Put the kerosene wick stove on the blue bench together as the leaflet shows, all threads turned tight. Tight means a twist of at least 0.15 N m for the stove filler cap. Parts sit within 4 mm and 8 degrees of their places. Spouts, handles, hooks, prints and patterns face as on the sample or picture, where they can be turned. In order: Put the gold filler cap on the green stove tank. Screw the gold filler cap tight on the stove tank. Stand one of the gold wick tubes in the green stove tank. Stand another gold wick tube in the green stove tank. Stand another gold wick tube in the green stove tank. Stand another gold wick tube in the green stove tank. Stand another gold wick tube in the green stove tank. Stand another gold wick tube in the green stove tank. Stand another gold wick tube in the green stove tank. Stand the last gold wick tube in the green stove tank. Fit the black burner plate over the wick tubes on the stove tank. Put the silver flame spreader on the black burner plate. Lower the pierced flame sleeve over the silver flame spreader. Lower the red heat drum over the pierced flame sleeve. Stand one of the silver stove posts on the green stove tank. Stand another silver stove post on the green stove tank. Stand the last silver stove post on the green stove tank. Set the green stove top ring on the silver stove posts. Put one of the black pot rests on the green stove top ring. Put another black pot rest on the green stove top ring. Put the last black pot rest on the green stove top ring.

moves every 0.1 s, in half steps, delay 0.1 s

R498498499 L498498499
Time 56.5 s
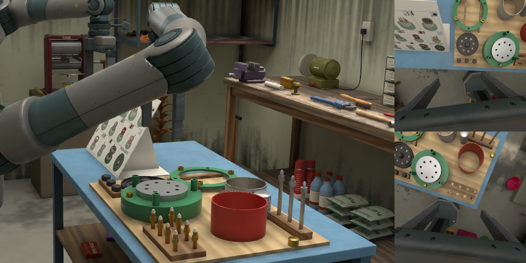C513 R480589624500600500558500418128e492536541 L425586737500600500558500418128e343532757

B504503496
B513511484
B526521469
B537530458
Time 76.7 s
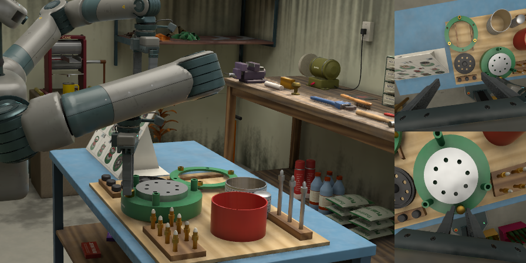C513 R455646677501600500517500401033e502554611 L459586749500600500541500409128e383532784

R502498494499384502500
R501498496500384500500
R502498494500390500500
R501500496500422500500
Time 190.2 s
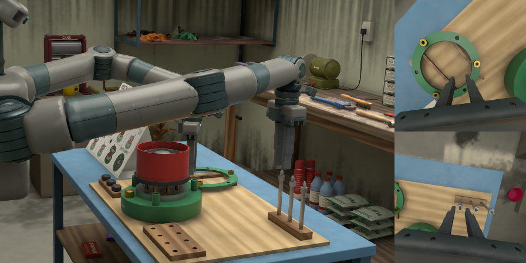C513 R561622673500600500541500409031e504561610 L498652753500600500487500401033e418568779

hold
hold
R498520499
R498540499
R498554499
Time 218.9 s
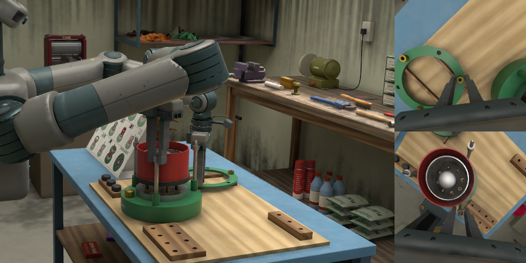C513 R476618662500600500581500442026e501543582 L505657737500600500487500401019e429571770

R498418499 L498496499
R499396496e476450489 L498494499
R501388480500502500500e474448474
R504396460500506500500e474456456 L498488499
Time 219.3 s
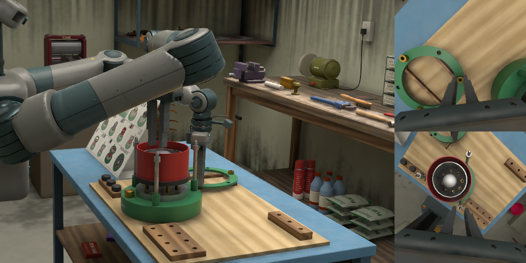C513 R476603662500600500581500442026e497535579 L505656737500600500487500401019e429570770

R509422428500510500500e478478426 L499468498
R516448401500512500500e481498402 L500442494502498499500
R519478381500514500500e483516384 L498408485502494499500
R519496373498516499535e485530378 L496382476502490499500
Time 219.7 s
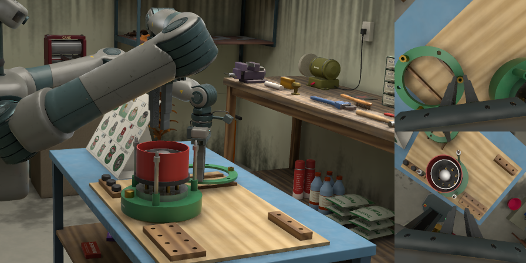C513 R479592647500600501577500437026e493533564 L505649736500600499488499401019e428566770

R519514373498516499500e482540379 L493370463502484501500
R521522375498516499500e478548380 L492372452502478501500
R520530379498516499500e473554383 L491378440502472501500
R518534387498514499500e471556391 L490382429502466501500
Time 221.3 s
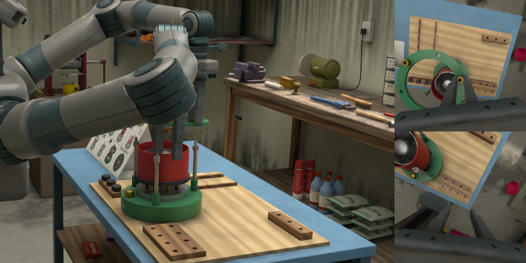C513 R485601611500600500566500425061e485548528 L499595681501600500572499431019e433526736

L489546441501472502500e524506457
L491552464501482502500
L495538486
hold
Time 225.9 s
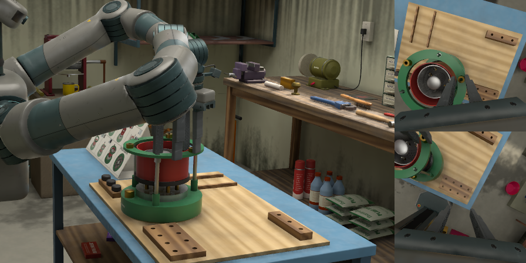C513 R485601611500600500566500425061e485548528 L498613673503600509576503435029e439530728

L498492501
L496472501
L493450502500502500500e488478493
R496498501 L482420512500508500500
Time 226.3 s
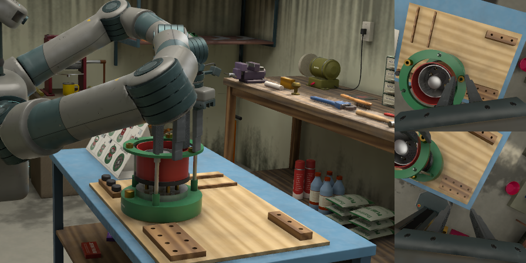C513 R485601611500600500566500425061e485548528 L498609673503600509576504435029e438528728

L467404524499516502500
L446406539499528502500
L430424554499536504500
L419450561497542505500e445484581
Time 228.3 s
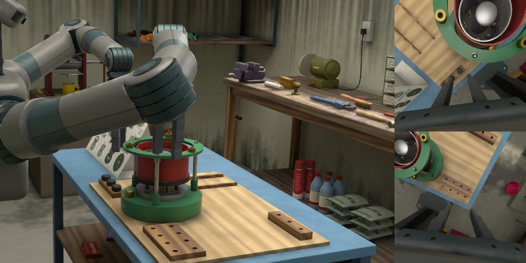C513 R485601611500600500566500425061e485548528 L442630716500600500479500402043e398551787

L490620506500504500500e519572515
L496602501
L498576499
L496544499
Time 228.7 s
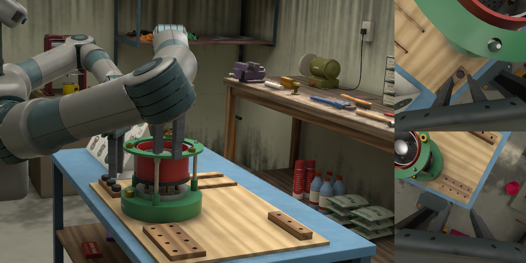C513 R485601611500600500566500425061e485548528 L441649717500600500477500403043e401562789

hold
hold
L498500499
hold
hold
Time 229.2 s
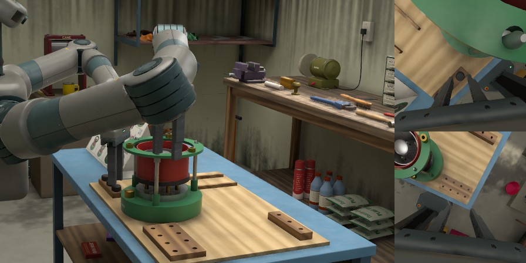C513 R485601611500600500566500425061e485548528 L441651717500600500477500403043e401564789

hold
hold
L502498501
hold
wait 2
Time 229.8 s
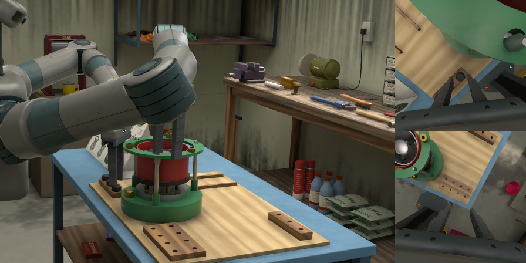C513 R485601611500600500566500425061e485548528 L442651717500600500477500403043e402564789

L498498499
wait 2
L499510498
L499522498
L498530499
L498530499
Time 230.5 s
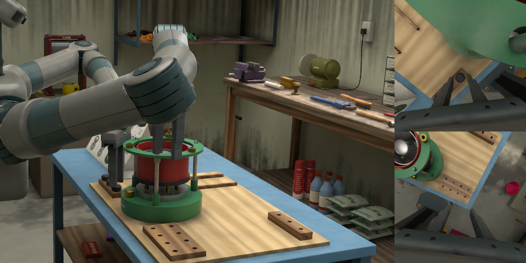C513 R485601611500600500566500425061e485548528 L442655717500600500477500403043e403566789

L498520499
L498512499500500500477
hold
L498500501
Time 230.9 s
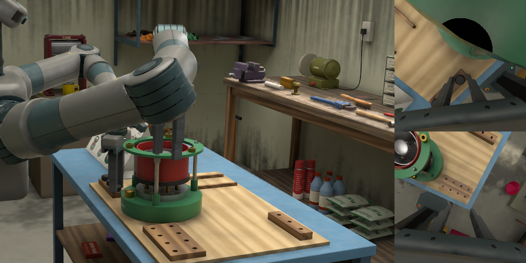C513 R485601611500600500566500425061e485548528 L442657717500600500477500403029e403568789

L498498501
L498496501
hold
L498490499
L498472499
L498446499e490464497
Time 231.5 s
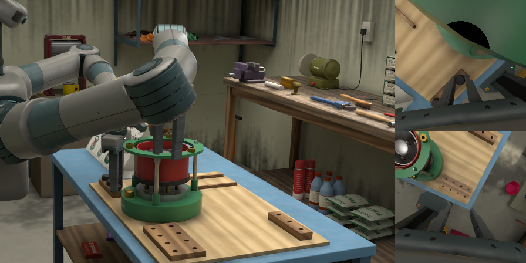C513 R485601611500600500566500425061e485548528 L442656717500600500477500403028e403567789

L501414498e482442499
L501390496e481432493
L506374493e483424487
L511370489e488424482
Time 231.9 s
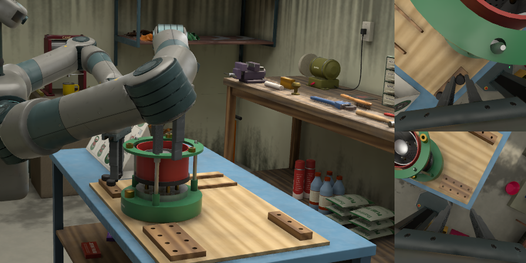C513 R485601611500600500566500425061e485548528 L442642717500600500477500403028e399556788

L522370481e498426475
L529374475e509430467
L540380467e523434459
L550386460e534436451
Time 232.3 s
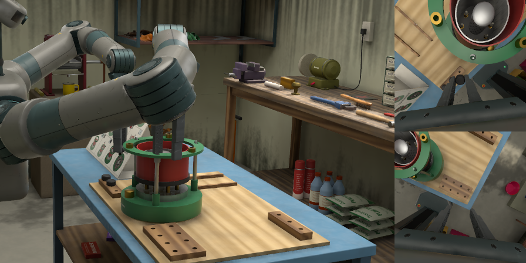C513 R485601611500600500566500425061e485548528 L446620713500600500477500403028e400544783

L558394451e544442443
L568404446e552446435
L576414440e563454428
L584426433e569460421
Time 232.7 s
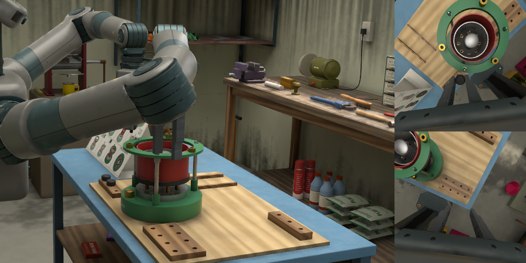C513 R485601611500600500566500425061e485548528 L457603705499600500477500403028e408534772

L589438429e574470416
L594452426e576478410
L597466422e579488407
L600482421e579498405
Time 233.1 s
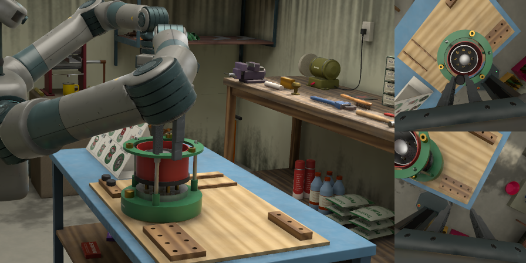C513 R485601611500600500566500425061e485548528 L472592693499600500477500403028e421529757

L600500421e579510405
L597518424e577522407
L588542432e572534418
L576564441e564544432
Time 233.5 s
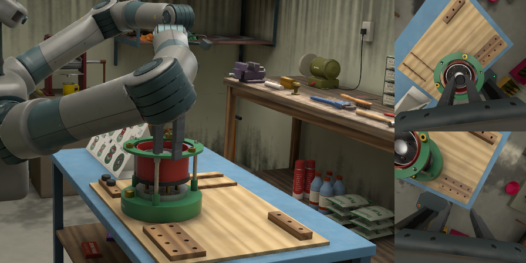C513 R485601611500600500566500425061e485548528 L490593679499600500477500403028e434531740

L550572461
L527566478
L508544494
hold
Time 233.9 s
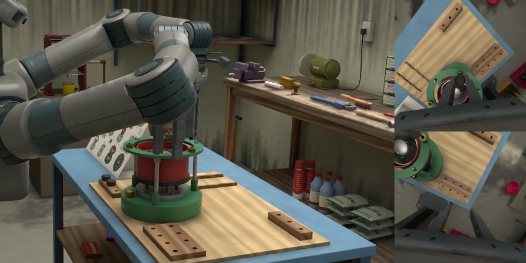C513 R485601611500600500566500425061e485548528 L499604673499600500477500403028e441538735

hold
hold
hold
hold
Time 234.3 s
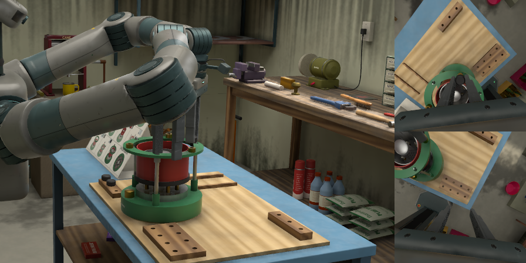C513 R485601611500600500566500425061e485548528 L499606673500600500477500403028e441538735

hold
L497498503
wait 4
L498500499
L499504498
L499508498
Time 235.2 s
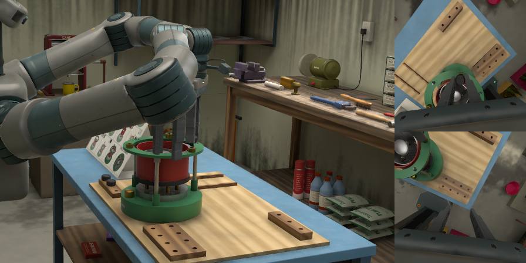C513 R485601611500600500566500425061e485548528 L499606673500600500477500403028e441538735

L498510499
L496510501
L496510501
L496508501
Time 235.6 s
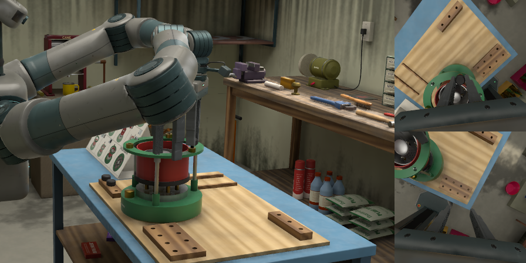C513 R485601611500600500566500425061e485548528 L499608673500600500477500403028e442539736

L498508501
hold
hold
hold
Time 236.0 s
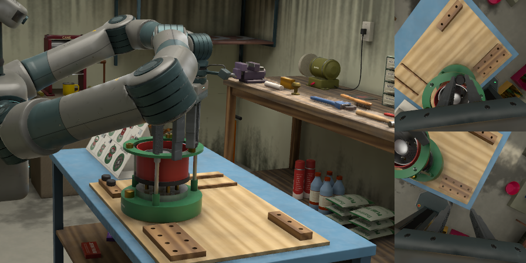C513 R485601611500600500566500425061e485548528 L499610673500600500477500403028e442540736

L496498499499500498510
hold
L496496501
L498490501
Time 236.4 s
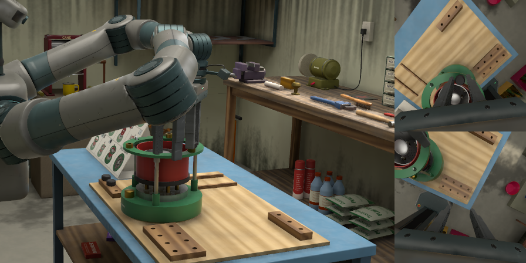C513 R485601611500600500566500425061e485548528 L499610672501600500477500403038e442540736

L497472503
L492450506500498500500
L476430520500492500500e475462508
L454424540500486500500e459454530
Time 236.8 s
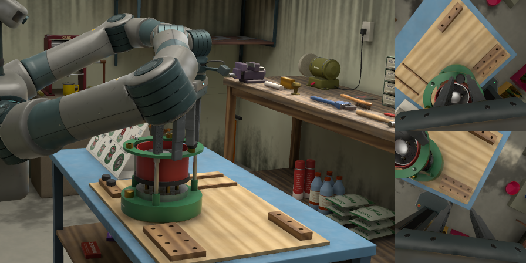C513 R485601611500600500566500425061e485548528 L498605673501600500478500403038e440537737

L430438562500480500500e441456559
L411460578500476500504e431468581
L402486588499472502500e426480592
L400502589499470502500e421490595
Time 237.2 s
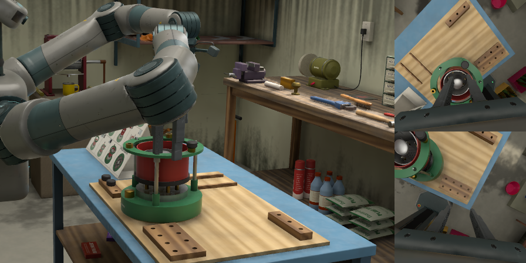C513 R485601611500600500566500425061e485548528 L487595683501600500489500401042e428530749

L400518589499470502500e421500595
L400528587499472502500e420508592
L403538586499472502500e419516588
L403546584501472502500e418520584
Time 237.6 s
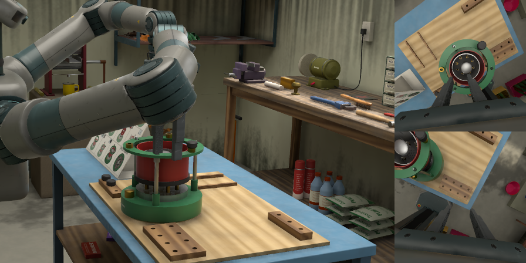C513 R485601611500600500566500425061e485548528 L471598698501600500506499400042e413530765

L406556583502474501500e419528580
L411562580500474500500e420534576
L413570576499476502500
L418576573499476502500
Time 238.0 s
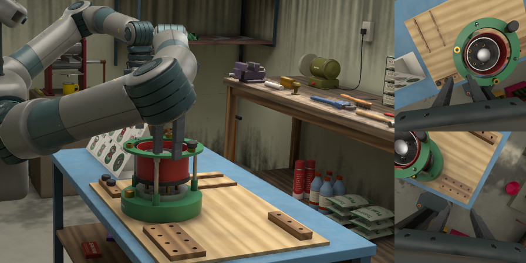C513 R485601611500600500566500425061e485548528 L455608712501600500522500402042e399535779

L422586568499478502500
L430594562500480500500e436558555
L438604554500482500500
L446610546502484501500
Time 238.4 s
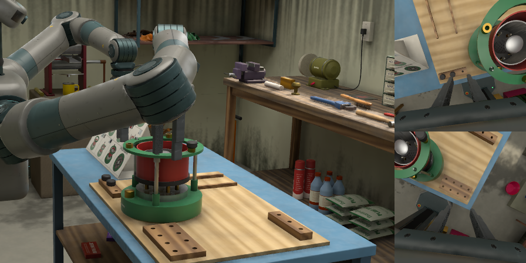C513 R485601611500600500566500425061e485548528 L443623724501600500535499406042e387545789

L458616534501488502500
L469618523e498568524
L482602512500496500500e509556513
L490580506e513542506
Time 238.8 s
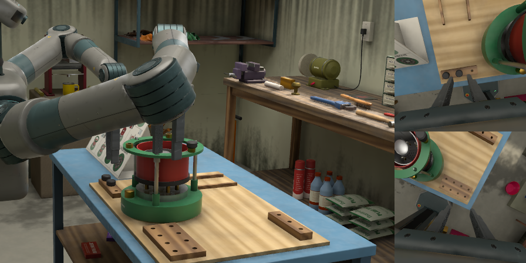C513 R485601612500600500566500425061e485548528 L436643729500600500541500409042e385557794

L496546501
hold
hold
hold
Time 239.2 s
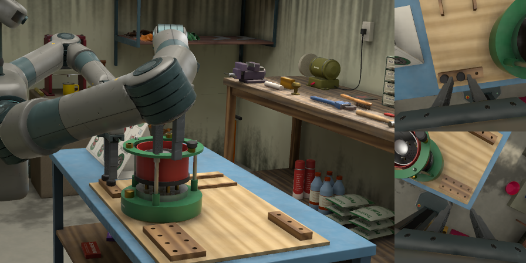C513 R485601611500600500566500425061e485548528 L436651730500600500541500409042e386560794

hold
hold
L501498498
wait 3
L499512498
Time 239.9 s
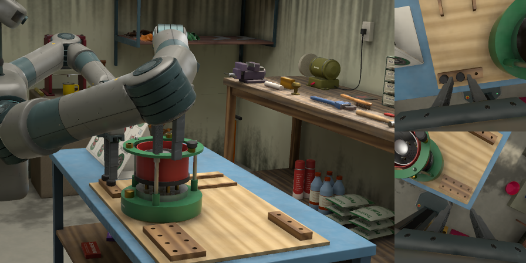C513 R485601611500600500566500425061e485548528 L436651729500600500541500409042e386560794

L501524498
L499532498
L500528500
L498520499
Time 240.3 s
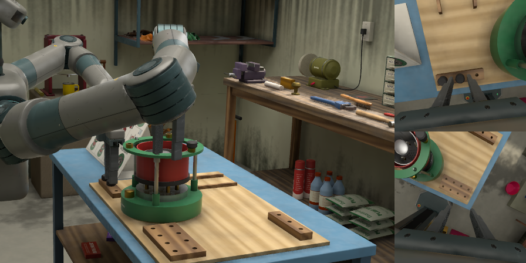C513 R485601611500600500566500425061e485548528 L436656729500600500541500409042e388562794

L498512499500500500477
L498504499
L498498499
hold
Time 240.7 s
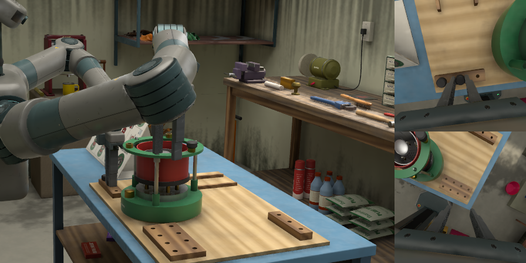C513 R485601611500600500566500425061e485548528 L436657729500600500541500409028e388563794

L498496499
L498494499
L498490499
L498470499
L499446498
L503412488e493444488
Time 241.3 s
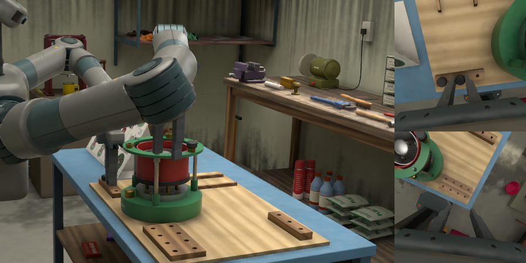C513 R485601612500600500566500425061e485548528 L436655729500600500541500409028e387561794

L506390477e502430478
L513378460e517420467
L518378447e527420462
L524382434
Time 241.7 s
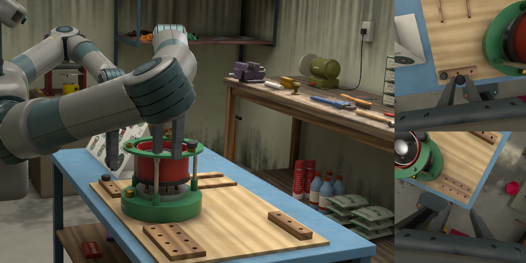C513 R485601611500600500566500425061e485548528 L438637725500600500541500409028e388548790

L526388424
L529396415
L530404409e560428429
L532412403e562428421
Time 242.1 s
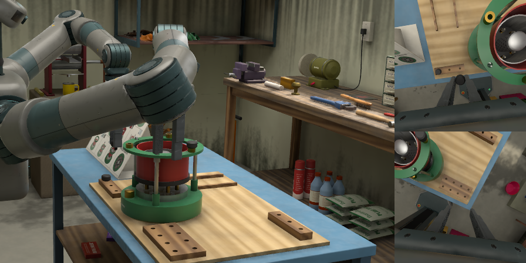C513 R485601611500600500566500425061e485548528 L443618712500600500541500409028e397535780

L536418398e564432416
L538428390e567442410
L540440389e570452407
L540462389e570464407
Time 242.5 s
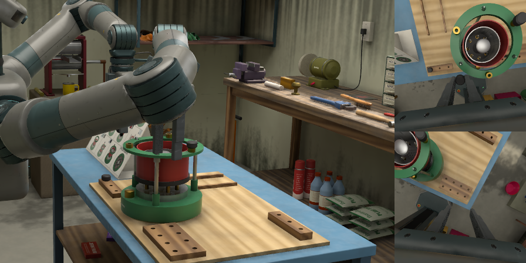C513 R485601611500600500566500425061e485548528 L449604694500600501541501409028e408524765

L536484398e569478413
L526514424e558496437
L514532454e543508462
L505530481
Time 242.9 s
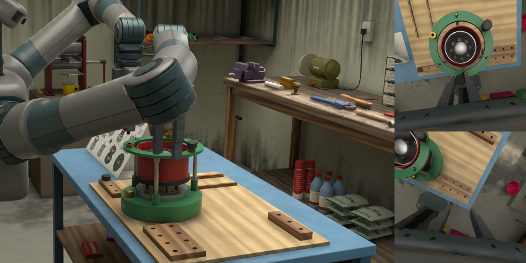C513 R485601611500600500566500425061e485548528 L455603678500600501541501409028e418521752

hold
hold
hold
hold
